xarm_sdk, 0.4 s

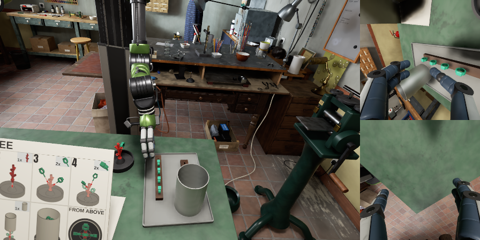R 700 -197 203, 1 0 -100, 95 -31 1, 126, tips 0 -75 146, 12 74 147, -12 74 147. L 579 475 134, 64 33 -69, -71 -8 -70, 40, tips 0 29 145, 12 -28 147, -12 -28 146. Base. Camera 1060 661 631, -82 -16 -56, -25 97 9
right.set_servo_cartesian([699.7, -197.4, 203.4, 179.6, 0.0, 72.0])
right.set_gripper_position(850)
right.move_thumb(0.0, -74.9, 145.6)
right.move_index(11.5, 73.6, 146.7)
right.move_middle(-11.5, 73.6, 146.7)
left.set_servo_cartesian([578.8, 475.4, 133.8, -134.5, 10.5, -72.7])
left.set_gripper_position(268)
left.move_thumb(0.0, 28.9, 145.3)
left.move_index(11.5, -27.9, 146.6)
left.move_middle(-11.5, -28.1, 146.2)
base.move(0.0, 0.0, 0.0)

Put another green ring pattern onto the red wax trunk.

right.set_servo_cartesian([699.6, -197.4, 203.4, 179.7, 0.0, 72.0])
left.set_servo_cartesian([622.0, 525.3, 109.6, -142.5, 29.6, -103.4])
left.set_gripper_position(269)
left.move_index(11.5, -27.9, 145.9)
left.move_middle(-11.5, -28.2, 146.1)
base.move(-0.1, 0.0, 0.0)
